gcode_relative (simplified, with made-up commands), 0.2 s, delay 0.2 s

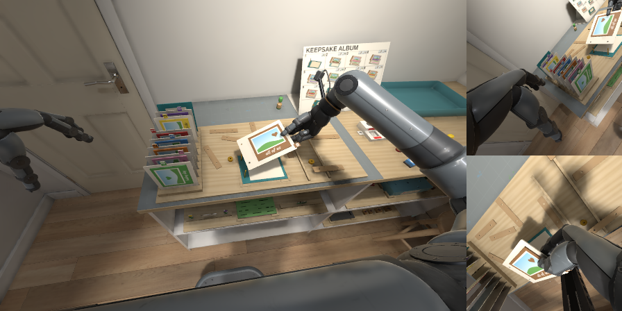R 514 -241 156, -11 91 -41, 17 -39 -91, 0, tips 17 39 123, 24 54 125, 6 55 124, -13 42 57. L 372 294 307, 0 0 -100, -94 34 0, 96, tips 17 13 122, 29 -106 123, 6 -107 125, -18 -107 121. Base. Head -8 52. Camera 124 -11 574, 61 -9 -79, -14 -99 0

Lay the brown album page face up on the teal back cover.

T1 G91 G1 X-8.7 Y-7.1 Z-11.0 A2.1 B2.6 C-2.7 S0.0
